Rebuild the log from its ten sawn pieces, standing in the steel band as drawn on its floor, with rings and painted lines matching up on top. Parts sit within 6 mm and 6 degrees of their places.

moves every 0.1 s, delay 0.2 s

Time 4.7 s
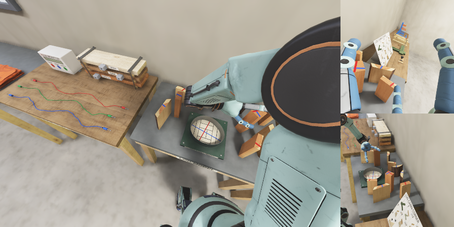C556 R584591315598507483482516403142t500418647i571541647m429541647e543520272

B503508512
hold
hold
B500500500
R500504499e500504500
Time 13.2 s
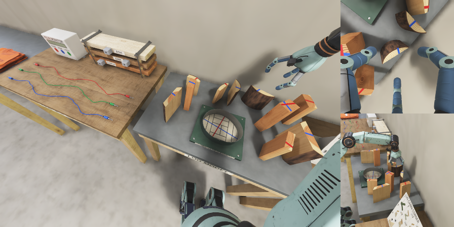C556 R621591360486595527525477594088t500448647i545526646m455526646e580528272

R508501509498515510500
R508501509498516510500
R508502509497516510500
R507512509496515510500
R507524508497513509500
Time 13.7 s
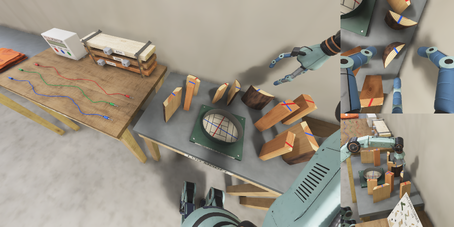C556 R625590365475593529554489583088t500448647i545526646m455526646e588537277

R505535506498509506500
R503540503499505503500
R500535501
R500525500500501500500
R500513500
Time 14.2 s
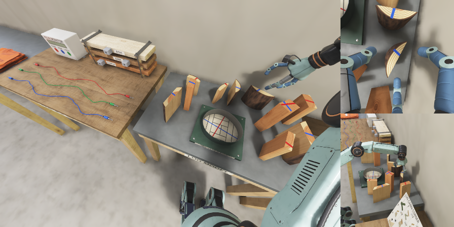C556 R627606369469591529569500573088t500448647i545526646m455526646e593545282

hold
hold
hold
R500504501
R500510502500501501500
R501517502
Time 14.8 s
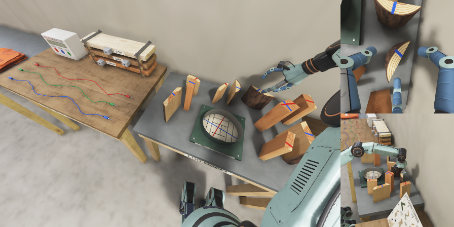C556 R627611369470591529569500572088t500448647i545526646m455526646e593545282

R501523502
R500527501
R500529501
R500526500
R500519500
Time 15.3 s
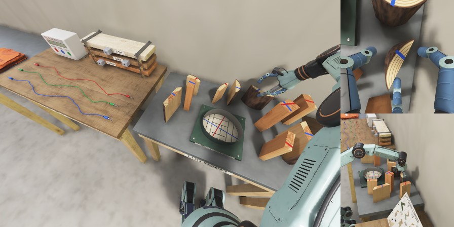C556 R627621370469590529570501572088t500448647i545526646m455526646e594548284

R500509500
hold
R500500500
hold
Rt500511500i491495500m509495500
Rt500515502i488493500m512493500
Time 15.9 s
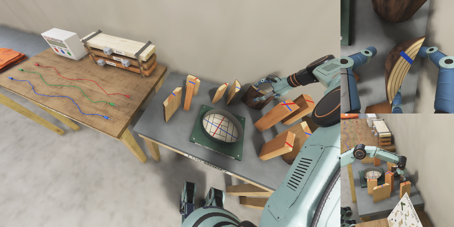C556 R627629370469590529570501572088t500448647i545526646m455526646e595551285

hold
Rt500512502
Rt500514500
Rt500515499
Rt500516498
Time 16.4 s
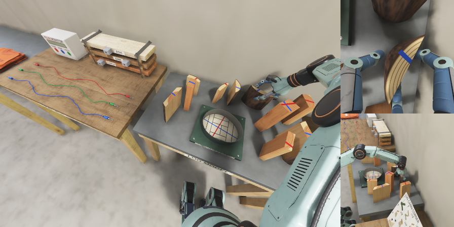C556 R627629370469590529570501571059t500465649i533520647m466520647e595551285

Rt500512498
Rt500512498
Rt500516496i499497500m501497500
Rt500518494i499494500m502495500
Rt500520491i499491500m502491500
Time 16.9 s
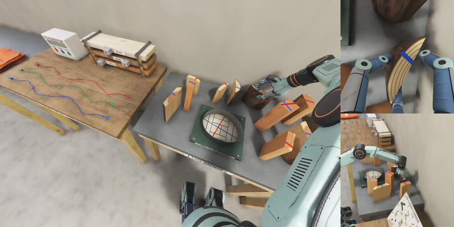C556 R627629370469590529570501571049t500481648i533522647m467522647e595551285

Rt500520489i498487499m502487499
R500499500t500519489i497484498m503484498
R500490500
R500479500
R499465499
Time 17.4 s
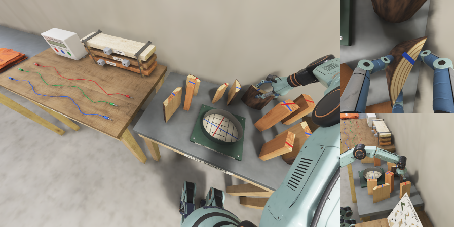C556 R627629369469590529570501571048t500484648i533523647m467523647e595551285

R498455499500501500500
R495448497500503500500
R489446495500505500500
R480450491500508500500
R471457487500512500500
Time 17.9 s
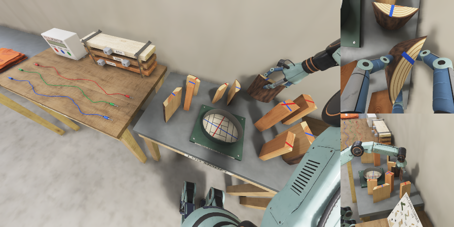C556 R626607369470591530572500569048t500483648i533522647m467522647e592544282

R465473483500515500500
R460487481500517500500
R458496481500518500500
R456498480500519500500
R455499479500519500500
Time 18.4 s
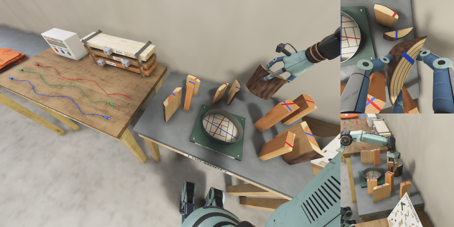C556 R608592361480590537588500548048t500483648i533522647m467522647e576523267

R455499479500519501500
R455499480500519501500
R456499481499519500500
R456499480499519500500
R456498480500519501500
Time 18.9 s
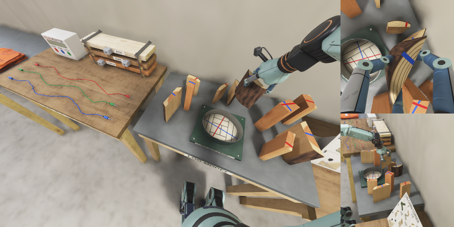C556 R585592350494590543599500514048t500483648i533522647m467522647e559510248

R459498482500518501500
R462501484500517501500
R463509484500516501500
R466517485500515501500
R472528488500513501500
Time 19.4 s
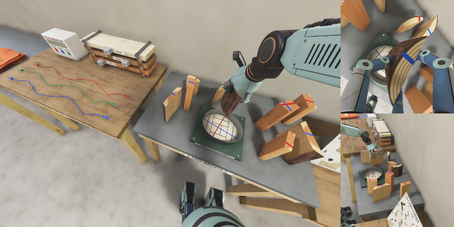C556 R563592340508590542598500480048t500483648i533522647m467522647e554506233

R478537491499510500500
R484534494499507500500
R490525496500505501500
R496513497
hold
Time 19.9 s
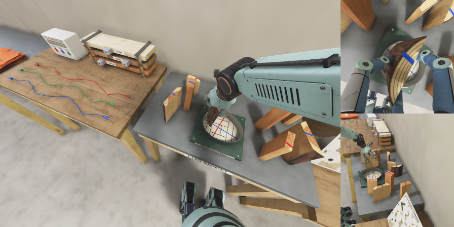C556 R550608334516591539592500462048t500483648i533522647m467522647e554506236

hold
R500499500
hold
R500501500499501499500
R499504500498501498500
R499506501498501498500
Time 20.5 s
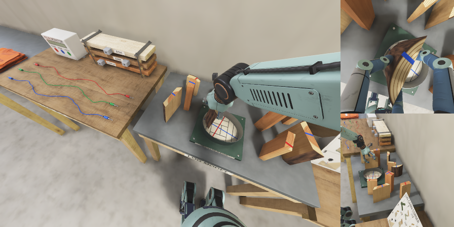C556 R550610334516591539592501460048t500483648i533522647m467522647e553507237

R500506500499501498500
R500508500
R499511500
R499516500500501501500
R497518501501500502500
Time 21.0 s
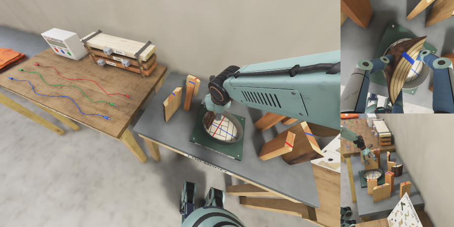C556 R550614334520591537591497459048t500483648i533522647m467522647e553507241

R497516501501500502500
R498513500501500502500
R499511500
R499508501
R499506501
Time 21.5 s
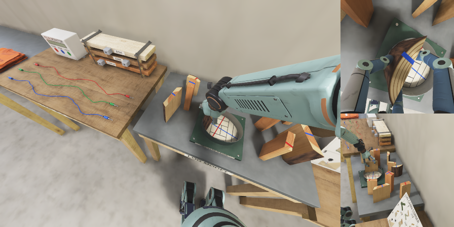C556 R548623335517591538591500459048t500483648i533522647m467522647e552509246

R499504500
R500502499
hold
R500501500
hold
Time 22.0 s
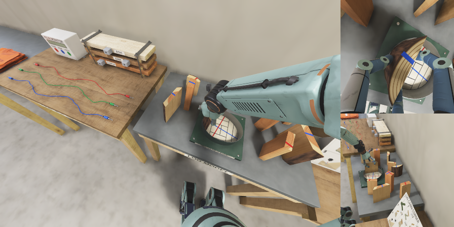C556 R548625335517591538591500459048t500483648i533522647m467522647e551510248

Rt500489499i510506500m490506500
Rt500492497i514508500m486508500
Rt500492497i515509500m485509500
R500501500t500492499i511507499m488507499
Rt500498501i503501499m497500499
Rt500501502i499498500m501497500
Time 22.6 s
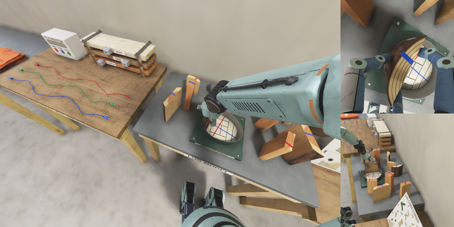C556 R548625335517591538591500459070t500475645i544528648m456528648e551510248

Ri497496500m503496500
Rt500503501
hold
Rt500501500m501499500
hold
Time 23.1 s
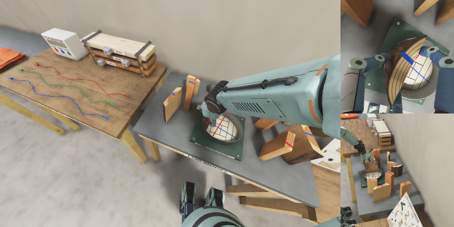C556 R548626335517591538591500459072t500475647i546527647m454527647e551510248

hold
R500490500t500474500i498499500m502499500
R499478500500499500500t500472500i500500499m500500499
R498465499500497500500m499500500
R497458498501495499500i501501500m499500500
R494462497502491498500
R491471496503487498500
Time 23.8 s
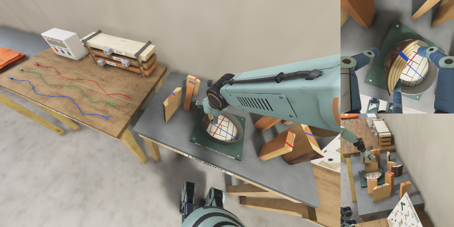C556 R548617335516591539592500461087t500450647i545526646m455526647e552508242

R488485496504484497500
R487496496504482496500
R487500496504482495500
R487501495505482495500
R487501495505482495500
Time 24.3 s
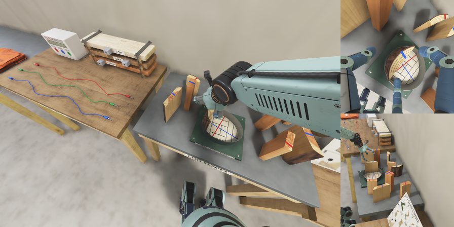C556 R542604333510588547599497485090t500448647i546527647m454526647e555505230

R487501496505482494500
R487500497505482494500
R487500497505482493500
R487501497505482492500
R487501497505483492500
